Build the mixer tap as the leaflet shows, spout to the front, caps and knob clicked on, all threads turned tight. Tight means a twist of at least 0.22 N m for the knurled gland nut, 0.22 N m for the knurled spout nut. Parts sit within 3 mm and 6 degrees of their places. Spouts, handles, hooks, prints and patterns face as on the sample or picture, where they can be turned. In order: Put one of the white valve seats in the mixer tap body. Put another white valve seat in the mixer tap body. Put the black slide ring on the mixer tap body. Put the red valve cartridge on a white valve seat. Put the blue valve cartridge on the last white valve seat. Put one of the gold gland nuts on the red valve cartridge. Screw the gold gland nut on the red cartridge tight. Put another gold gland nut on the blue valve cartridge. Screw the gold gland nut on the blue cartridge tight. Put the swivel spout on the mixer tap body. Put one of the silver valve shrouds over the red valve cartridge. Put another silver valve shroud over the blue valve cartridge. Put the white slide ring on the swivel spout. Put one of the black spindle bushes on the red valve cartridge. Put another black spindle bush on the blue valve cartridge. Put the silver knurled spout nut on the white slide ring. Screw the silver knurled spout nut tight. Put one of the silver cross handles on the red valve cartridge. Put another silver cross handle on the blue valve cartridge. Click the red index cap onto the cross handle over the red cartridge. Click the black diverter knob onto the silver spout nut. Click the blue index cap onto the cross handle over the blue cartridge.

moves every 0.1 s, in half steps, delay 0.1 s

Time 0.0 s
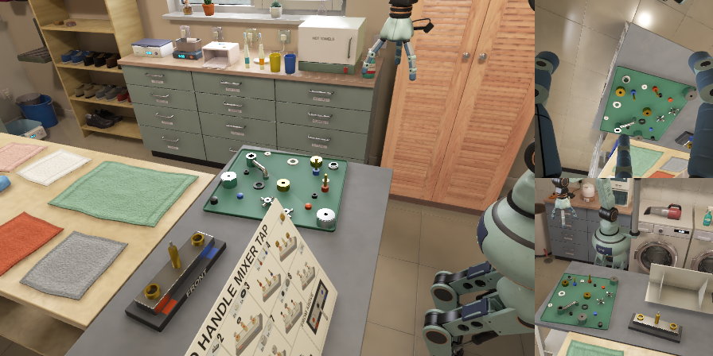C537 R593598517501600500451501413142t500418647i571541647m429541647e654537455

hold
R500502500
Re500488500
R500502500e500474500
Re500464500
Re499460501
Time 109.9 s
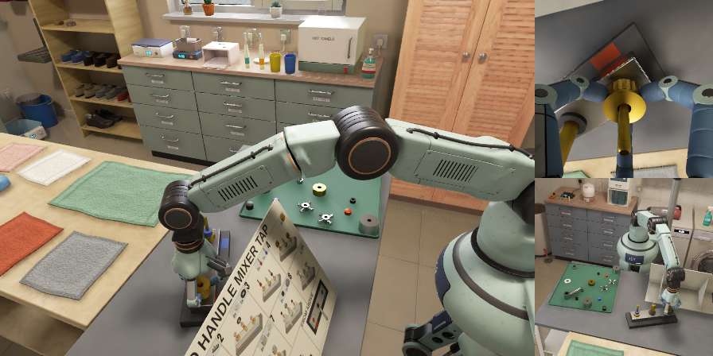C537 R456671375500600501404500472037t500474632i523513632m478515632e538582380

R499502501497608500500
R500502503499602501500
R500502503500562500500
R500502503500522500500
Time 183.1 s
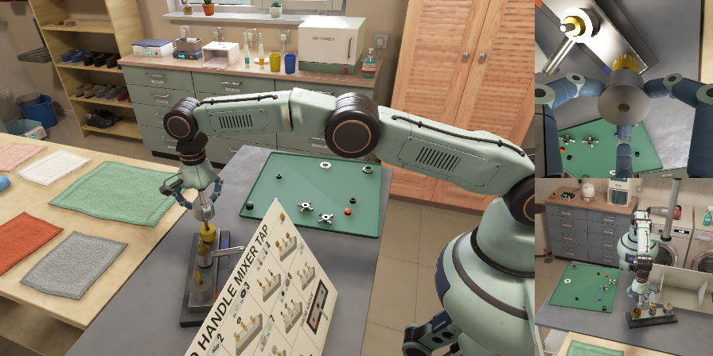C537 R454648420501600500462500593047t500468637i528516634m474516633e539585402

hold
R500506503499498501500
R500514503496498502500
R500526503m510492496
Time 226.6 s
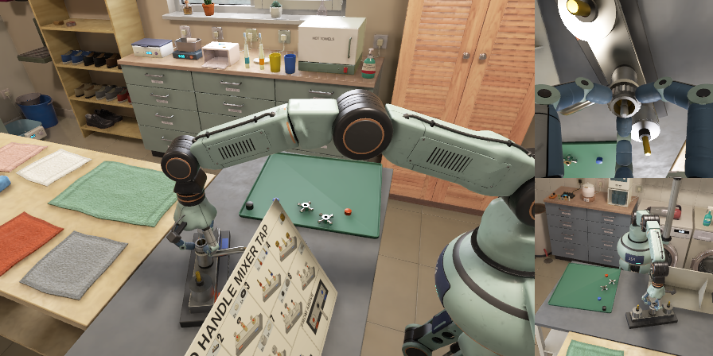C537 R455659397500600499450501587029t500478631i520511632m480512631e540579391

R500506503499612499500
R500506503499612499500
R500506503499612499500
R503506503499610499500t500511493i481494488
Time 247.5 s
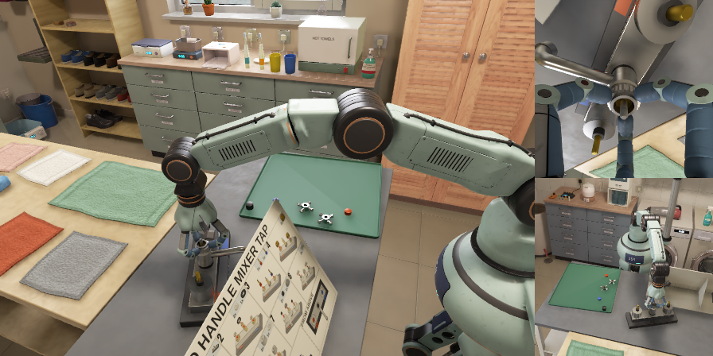C537 R455660397500600500402500521029t500478632i520510633m481513632e540579391

R502502504500616500500
R502504504500616500500i474490479m521484482
R502504504499614499500
R503504503499614499500
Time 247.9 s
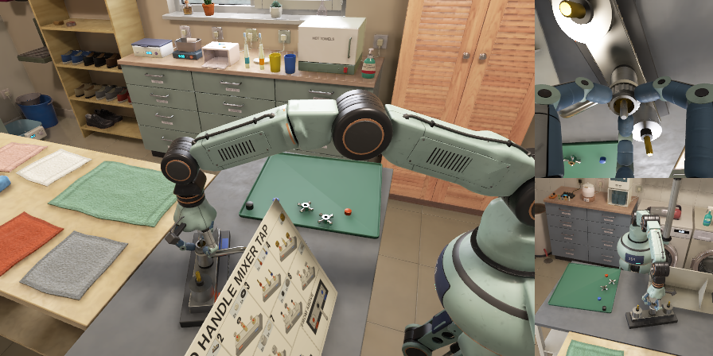C537 R455660397500600500454500589029t500478632i520509633m481513632e539579391

R503504503500616500500
R503504503500616500500
R503504503499614499500
R504504501499614499500
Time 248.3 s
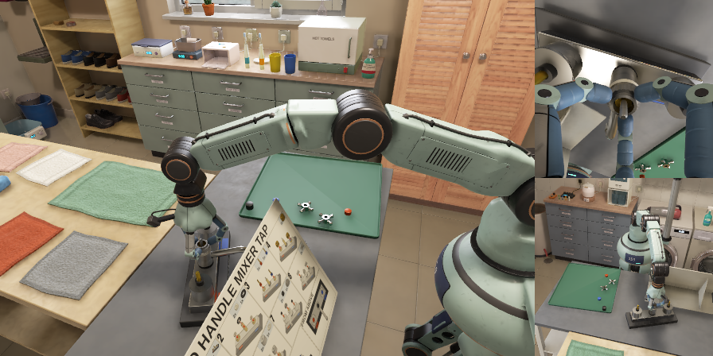C537 R455660398499600500538500593029t500477632i520509632m481513632e540579391

R504504501501614499500
R503504500500616497500
R503504500499608499500
R503504500500566500500
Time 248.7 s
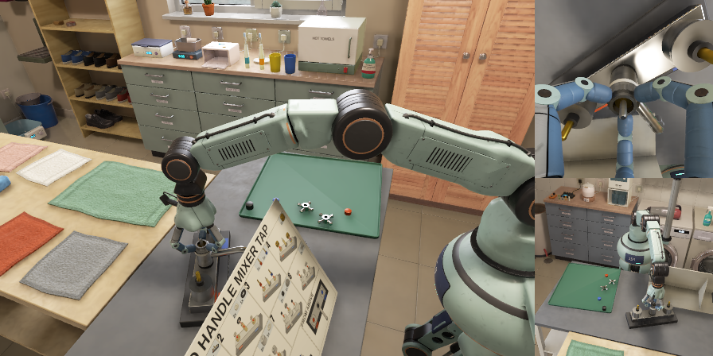C537 R455660398500600500595500532029t500477632i519509632m481513632e540579391

R503504500501524499500t500517489i474491479m521484482
hold
hold
Rt500513492i479493485m517487487
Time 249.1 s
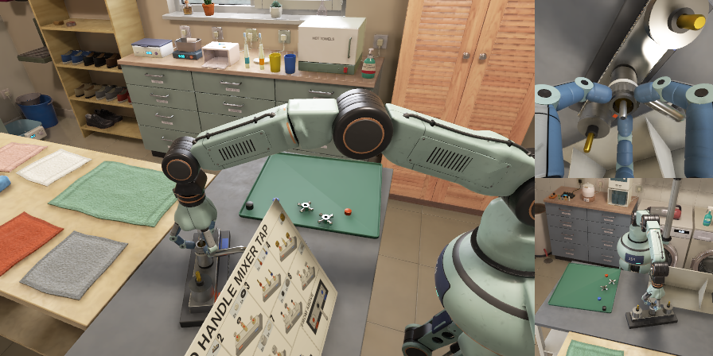C537 R455660398499600500599501512029t500477632i519509632m481513632e540579391

R501504499500494500500t500505498i492497496m506495497
R501504499500480500500t500499500i501500500m499500500
R501504499500464500500t500497500i503502500m498502500
R501504499501436499500t500495500i504503500m496503500
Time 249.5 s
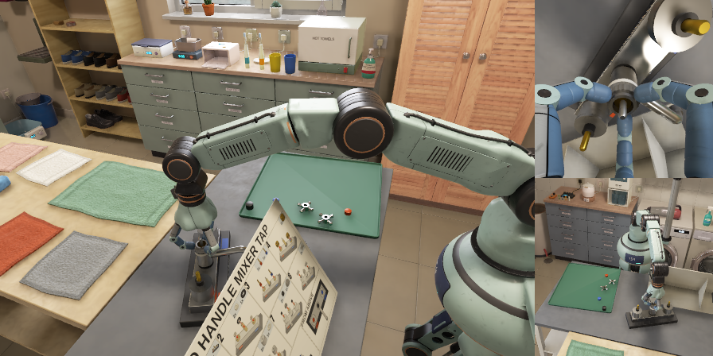C537 R455660398499600500598501522030t500476632i520509633m480512632e540578391

R501502499501412499500
R500500500500402500500i502501500m498501500
R500500500500400500500i502501500
R500500500500400500500i501501500m500499500
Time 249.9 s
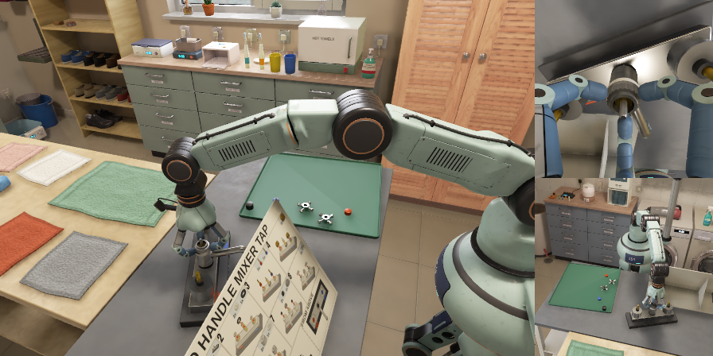C537 R455660398500600500557500582039t500472632i523512633m477515632e540579391

R500500500500402500500m500499501
R500500500500402500500i500501500
R501500501501408501500
R500500500500442500500
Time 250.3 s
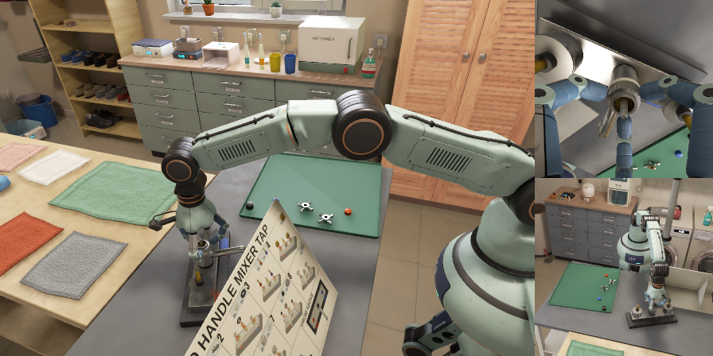C537 R455660398500600501488499599039t500472632i524513633m477514633e540579391

R500498500m499500500
R500500500500498500500
hold
R500500500
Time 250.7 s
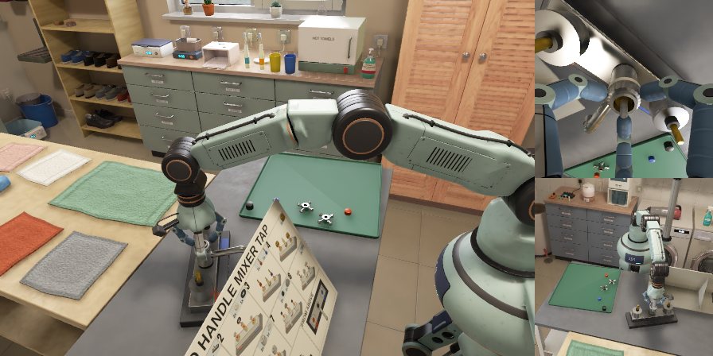C537 R455660398500600500479500598040t500472632i524513633m476514633e540579391

Rt500505500i495498500m505497500
R500500500500502500500
R500500500500504500500t500505500i496498500
R500500500500506500500t500498500i500500499m505497500
R500502500500512500500t500498500m505497500
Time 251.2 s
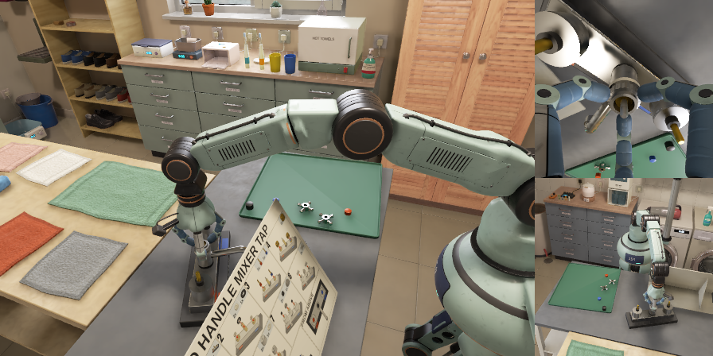C537 R455660398500600500481500598032t500476633i521512633m480512633e540579391

R500502500500526500500t500503498i494496497m505497497
R500502500500540500500t500510495i485492492m512493491
R500502500500556500500t500515492i479489486m518489485
R500502500500568500500
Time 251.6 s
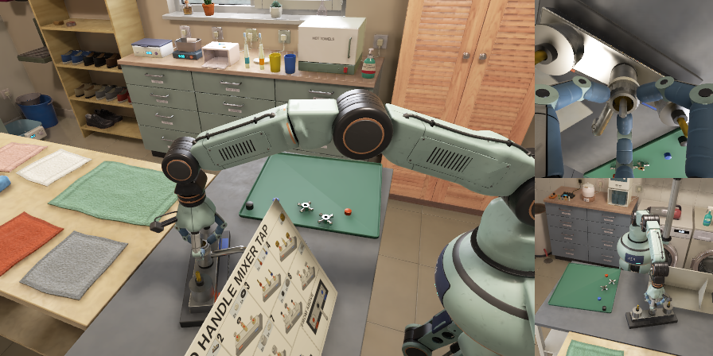C537 R455660398500600500504500600029t500476632i520511632m483511632e540579391

R500502500500572500500t500513493i482491488m516489487
R499502499500568500500
R499502499500542500500t500514492i479489486m518488485
R500502500500514500500t500516490i477488483m520487482
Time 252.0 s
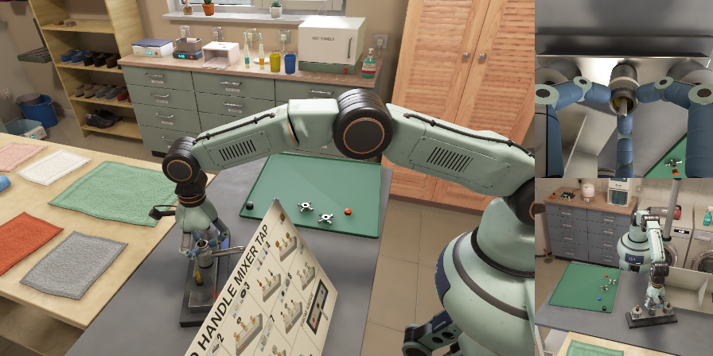C537 R455660398500600500552500585029t500476632i520511632m483511632e540579391

Rt500518489i475487481m522485480
hold
R499502501500506500500
R499502501500538500500
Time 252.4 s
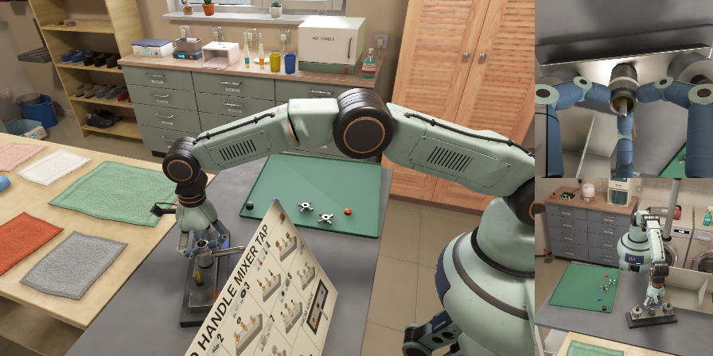C537 R455660398500600500554500584029t500476632i520511632m483511632e540578391

R500502500499566499500
R499502501499550499500
R499502501501520499500
hold
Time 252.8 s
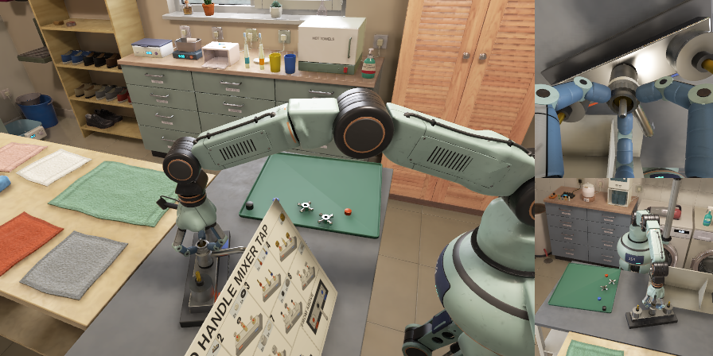C537 R455660398500600500579501562029t500476632i520511632m483512632e540579391

hold
R499502501500532500500
R499502501500560500500
R499502501499544499500i474489481
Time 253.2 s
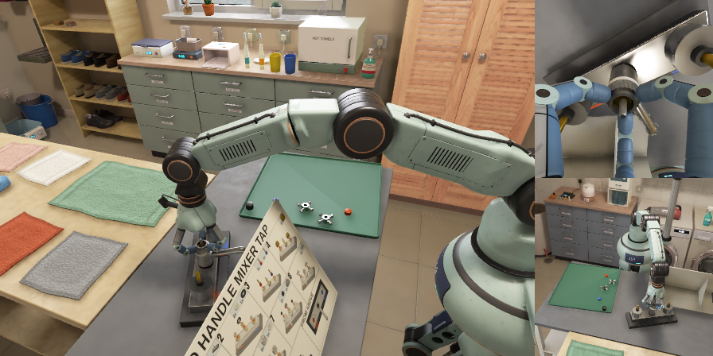C537 R455660397499600500588500548029t500477632i521509632m484513632e540578391

hold
R497502503500504500500t500517489i472492480m519481480
hold
R499502501500504500500
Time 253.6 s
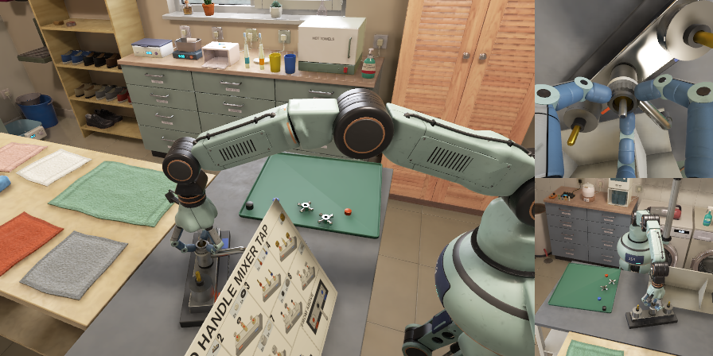C537 R455660397499600500593500536029t500477632i522508632m484514632e540578391

R499502501500518500500
R499502501500532500500
R497502503500526500500i471494480m519480480
hold
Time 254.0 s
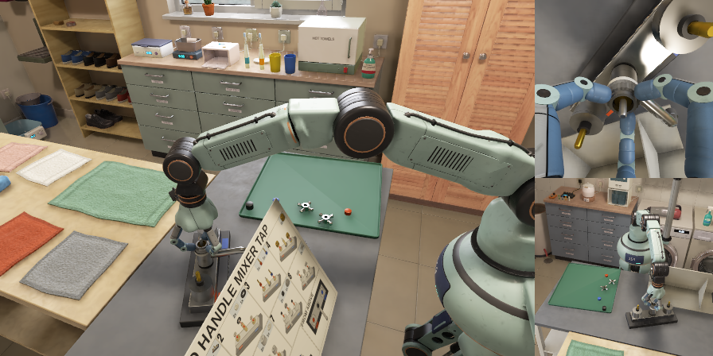C537 R455660397499600500597501522029t500477632i522508632m485515632e540578391

Rm518478480
hold
Rt500513492i477493485m517484485
Rt500505497i491498496m506493496
Rt500499500i501500500m499500500
Rt500497500i503502500m497502500
Rt500494500i505503500m496502500
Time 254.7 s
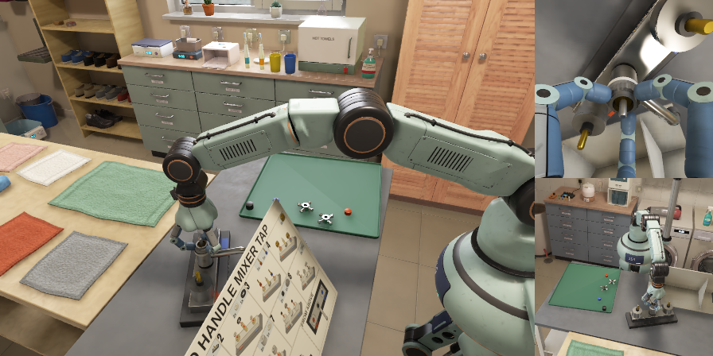C537 R455660398499600500598501521030t500476632i522508632m484515633e540578391

R500502500t500494501i505505501m492501500
Rt500497501i502504501m492500500
Ri500503500m495498500
R500496500t500501500i499502500
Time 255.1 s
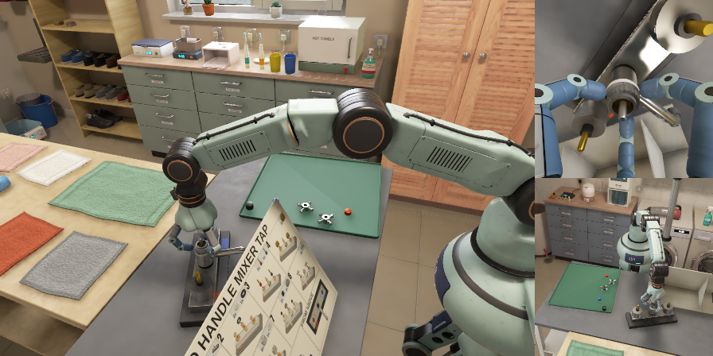C537 R455660398499600500598501521042t500470633i526512633m477517633e540578391

R500478500i499501500
R501458501
R504448504
R512452511500496500500
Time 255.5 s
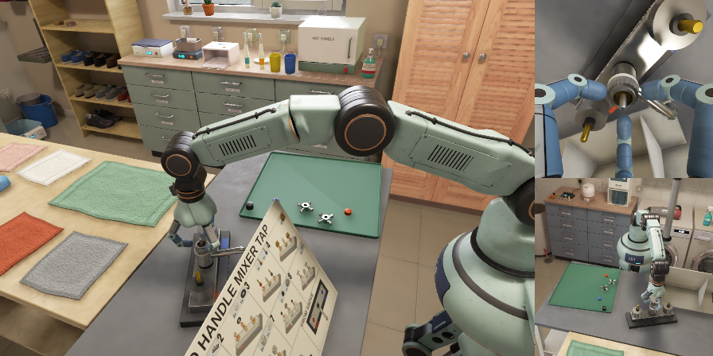C537 R455654398499600500598501521042t500471633i525514633m475515633e541575391

R536472532500488500500
R564496555501480499500m500499500
R581512571501474499500
R589520581500472500500
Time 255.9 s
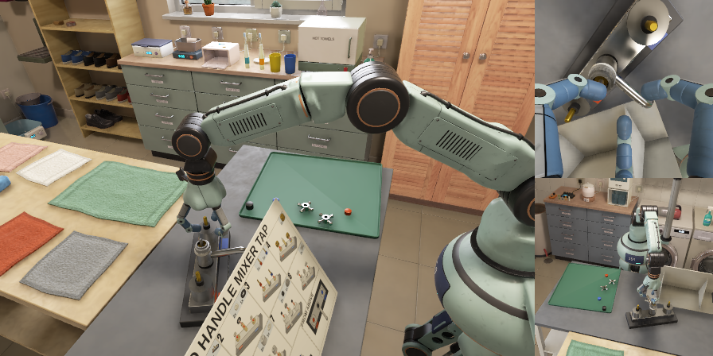C537 R463650405499600500596501529042t500471633i525514633m475515633e547565394

R592526583500468500500
R593528582501466499500
R592530580501464499500
R590532579500464500500
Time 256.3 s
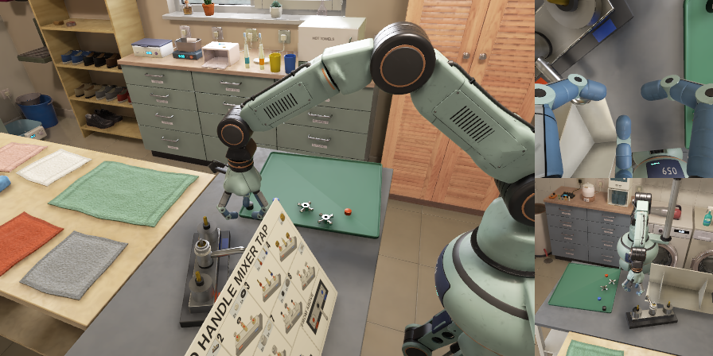C537 R484655422499600500586501551042t500471633i525514633m475514633e558552402

R592534580500464500500
R592536580501464499500
R589538581501464499500
R587538579501464499500
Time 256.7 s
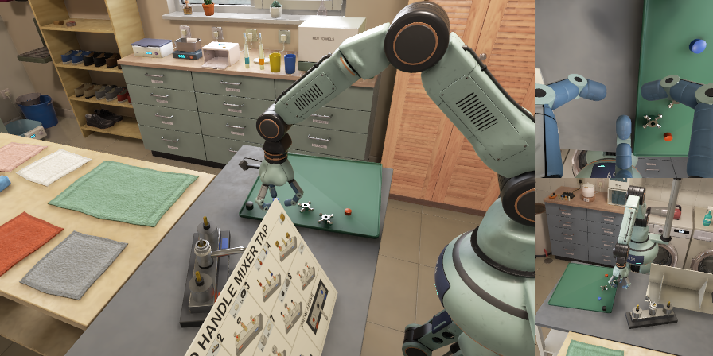C537 R504663439499600500569501573042t500471633i525514633m475514633e566547411

R581538571501466499500
R571536562501470499500
R550532543501474499500
R530524527501478499500
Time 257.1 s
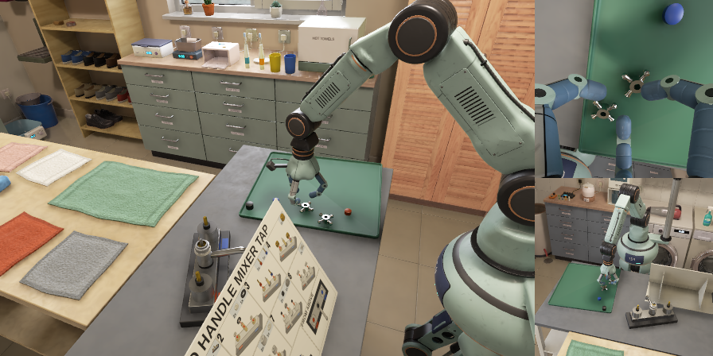C537 R522671455499600500548501588042t500471633i525514633m475514633e571546420

R513514512501486499500
hold
R500500500
hold
